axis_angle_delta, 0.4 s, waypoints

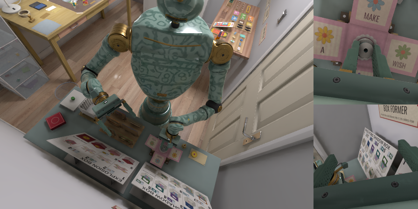R 430 -172 391, 67 74 -9, 74 -67 -1, 110. L 419 50 77, 33 -13 -93, -37 -93 0, 24. Base. Camera 665 -71 963, -51 5 -86, -7 99 10

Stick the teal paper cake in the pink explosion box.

right position: 0.0 0.0 0.0
left position: 0.0 0.0 0.7; rotation: 0.17 0.98 -0.14 0.2; gripper: 2.2
